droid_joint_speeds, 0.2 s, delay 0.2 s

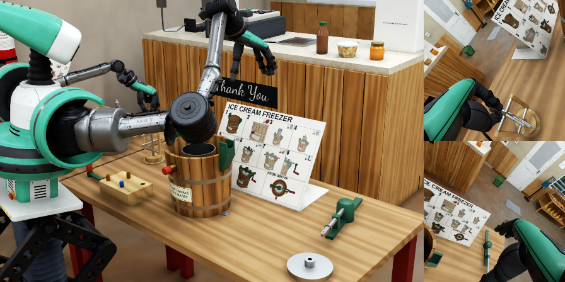R joints 104 51 -54 92 -109 101 -148, 555 -268 482, 0 0 -100, 100 0 0, 96, tips 15 -12 123, 21 106 124, 4 106 125, -13 107 122, -28 104 102. L joints 57 68 -42 88 85 -62 -16, 574 382 207, 2 1 -100, -89 45 -1, 1, tips 15 -38 124, 24 -51 126, 6 -56 125, -10 -41 60, -21 -40 54. Torso joints 229. Base. Camera -370 -1384 846, 54 76 -36, 81 -59 -4

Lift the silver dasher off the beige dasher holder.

[0.00, 0.00, 0.00, 0.00, 0.00, 0.00, 0.00, 0.00, 0.000, 0.000, 0.000, 0.000, 0.000, 0.000, 0.000, 0.000, 0.000, 0.000, 0.000, 0.000, 0.000, 0.000, 0.000, 0.28, -0.12, 0.05, 0.11, -0.12, -0.34, 0.26, 1.00, 0.000, -0.005, 0.000, -0.003, 0.006, -0.002, 0.000, 0.000, 0.000, 0.004, -0.002, -0.006, -0.003, -0.006, -0.010, 0.000, 0.000, 0.000, 0.00]
